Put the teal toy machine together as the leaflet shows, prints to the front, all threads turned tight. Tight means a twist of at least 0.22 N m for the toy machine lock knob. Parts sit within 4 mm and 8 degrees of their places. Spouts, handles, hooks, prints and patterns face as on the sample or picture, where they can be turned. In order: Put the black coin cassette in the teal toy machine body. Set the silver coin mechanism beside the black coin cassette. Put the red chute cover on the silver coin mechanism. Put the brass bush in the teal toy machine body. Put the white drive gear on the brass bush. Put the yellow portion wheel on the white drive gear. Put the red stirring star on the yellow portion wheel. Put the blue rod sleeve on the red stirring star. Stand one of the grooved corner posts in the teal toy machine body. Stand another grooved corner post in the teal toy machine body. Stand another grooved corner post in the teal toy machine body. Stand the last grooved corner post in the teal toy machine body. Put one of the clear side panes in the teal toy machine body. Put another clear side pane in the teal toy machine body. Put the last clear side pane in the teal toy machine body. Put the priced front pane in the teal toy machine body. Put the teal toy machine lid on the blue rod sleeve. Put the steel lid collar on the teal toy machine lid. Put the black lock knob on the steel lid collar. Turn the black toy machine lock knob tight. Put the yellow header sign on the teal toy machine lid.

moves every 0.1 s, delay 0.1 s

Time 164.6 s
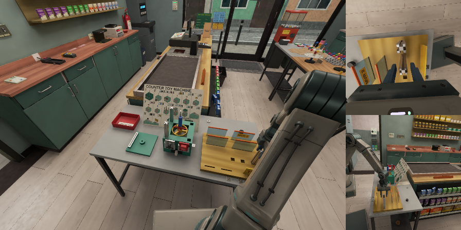C541 R611662351501600500477500403038e569541305 E499541

R500502500
hold
R500500500500500500462
R500500500
hold
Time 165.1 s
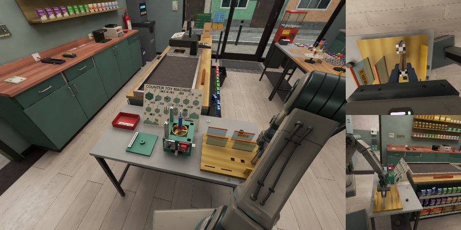C541 R612663351501600500477500403020e569542306 E499541

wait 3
R500493500
R499485501
R494476504
R485471507
R472470513
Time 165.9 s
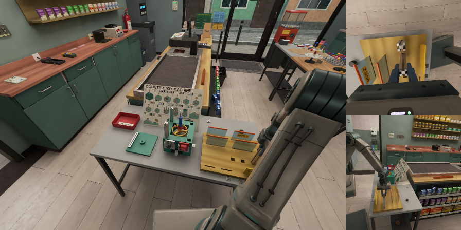C541 R611658352501600500477500403020e567539304 E499541

R462472518
R456475522
R455476522
R454476522
R454477522
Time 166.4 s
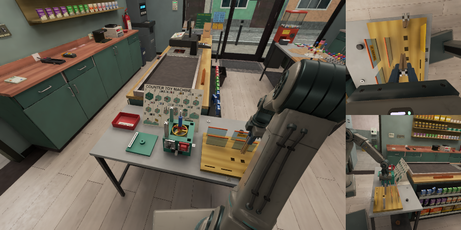C541 R593644361501600500477500403020e555534300 E499541

R455478522
R455479523
R455479525
R455481526
R456484528
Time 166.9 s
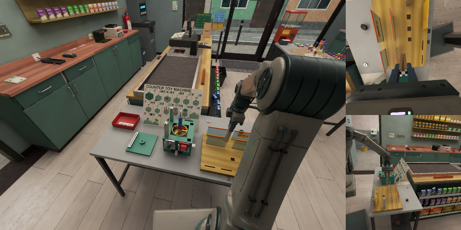C541 R570633373501600500477500403020e546531300 E499541

R456487530
R457489533e486507520
R457491534
R457493534
R458494533
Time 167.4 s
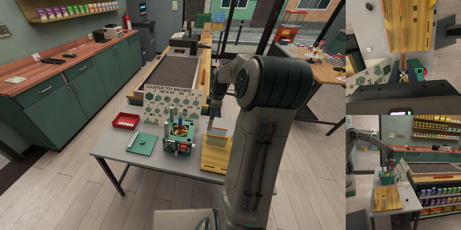C541 R548626389501600500477500403020e539534308 E499541

R462496530
R467500526
R476504519
R484506513
R492505506
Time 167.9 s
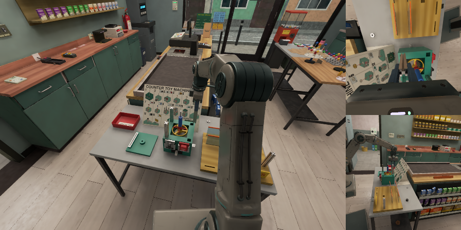C541 R530625403501600500477500403020e534541319 E499541

R497504502
R500502500
R500501500500501500500
hold
hold
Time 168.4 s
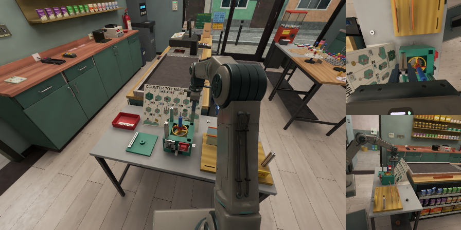C541 R528627405501600500477501403020e533542321 E499541

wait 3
R500501500
R500503500
R500505500
R500506500
R500506500
